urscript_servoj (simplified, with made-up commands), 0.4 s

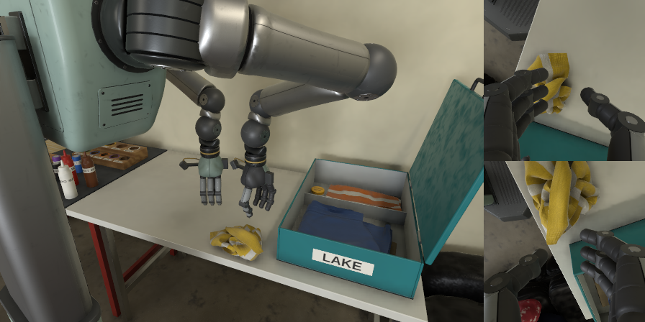R joints 77 36 -109 115 -70 -22 169, 396 -152 167, 2 0 -100, 100 -4 2, 40, tips 0 -30 145, 23 28 147, 0 28 147, -23 28 146. L joints 80 10 -115 103 -66 -16 39, 387 12 153, 1 0 -100, 79 61 1, 40, tips 0 30 145, 23 -28 146, 0 -28 147, -23 -28 147. Torso joints 919. Base. Camera -212 -578 648, 72 56 -41, 61 -79 -1
right: servoj([1.3393, 0.6271, -1.8976, 2.0027, -1.2134, -0.3873, 2.9492])
right: rq_move(174)
right: set_thumb([0.000, -0.030, 0.145])
right: set_index([0.023, 0.028, 0.147])
right: set_middle([0.000, 0.028, 0.147])
right: set_ring([-0.023, 0.028, 0.146])
left: servoj([1.3960, 0.1756, -2.0032, 1.7996, -1.1557, -0.2873, 0.6862])
left: rq_move(174)
left: set_thumb([0.000, 0.030, 0.145])
left: set_index([0.023, -0.028, 0.146])
left: set_middle([0.000, -0.028, 0.147])
left: set_ring([-0.023, -0.028, 0.147])
set_torso([0.919])
set_base([0.000, 0.000, 0.0000])

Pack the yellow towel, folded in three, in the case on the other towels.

right: servoj([1.3190, 0.6235, -1.9020, 1.9989, -1.2124, -0.3911, 2.9798])
right: set_middle([0.000, 0.027, 0.146])
right: set_ring([-0.023, 0.028, 0.147])
left: servoj([1.3686, 0.1803, -2.0050, 1.7953, -1.1456, -0.3023, 0.6928])
left: set_index([0.023, -0.028, 0.147])
left: set_ring([-0.023, -0.028, 0.146])
set_base([0.000, 0.000, 0.0001])
